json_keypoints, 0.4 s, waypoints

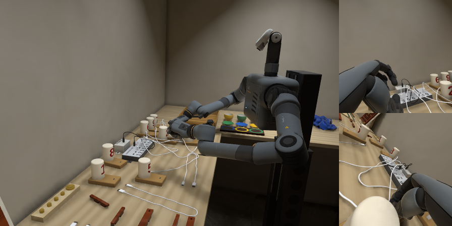R 503 -235 54, 20 12 -97, 87 43 23, 0, tips 18 43 123, 24 52 125, 6 57 125, -13 42 57. L 520 83 185, 28 -70 -65, -82 18 -54, 9, tips 17 -28 107, 25 -64 109, 6 -43 75, -13 -40 67. Base. Camera 553 1278 607, 0 -97 -26, -100 0 3
{"right": {"points": [479.4, -248.6, 171.2, 494.3, -238.9, 52.1, 511.8, -230.3, 56.7], "thumb": [17.6, 43.2, 122.8], "index": [23.9, 52.3, 124.9], "middle": [5.6, 57.0, 125.3], "ring": [-13.5, 42.0, 57.2]}, "left": {"points": [486.9, 167.8, 263.3, 508.3, 86.0, 176.9, 532.1, 80.7, 192.6], "thumb": [17.2, -28.2, 107.4], "index": [25.5, -64.0, 109.2], "middle": [5.6, -43.4, 74.6], "ring": [-13.1, -40.1, 66.5]}, "base": [0.0, 0.0, 0.000]}

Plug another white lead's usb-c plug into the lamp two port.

{"right": {"points": [478.0, -250.0, 164.1, 492.5, -240.3, 45.0, 510.0, -231.8, 49.5], "thumb": [21.0, 71.0, 108.6], "index": [23.1, 36.2, 117.6], "middle": [5.6, 40.5, 116.9], "ring": [-13.2, 41.3, 57.9]}, "left": {"points": [487.1, 167.8, 263.6, 508.3, 86.1, 177.0, 532.6, 80.7, 193.1], "index": [25.8, -64.3, 108.9], "middle": [5.6, -43.6, 73.9], "ring": [-13.2, -40.1, 66.6]}}
